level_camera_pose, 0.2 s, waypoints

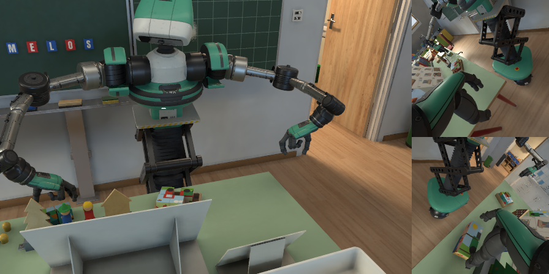R -480 698 899, 1 100 0, 85 -1 53, 96, tips 15 -12 123, 24 106 124, 7 106 126, -10 40 66, -21 39 59. L 343 630 1137, 0 100 0, 100 0 -8, 55, tips 15 -12 124, 24 -82 125, 6 -82 125, -10 -40 66, -22 -39 60. Camera 772, 1 45 89, 100 -1 0
R380675475501600500585499553096t500500500i500500500m500500500r500500500l500500500 L586657534500600500600500492055t500500500i500500500m500500500r500500500l500500500

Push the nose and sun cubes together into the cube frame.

R380677475500600500584500554096t500500501r500499499 Ll500500499
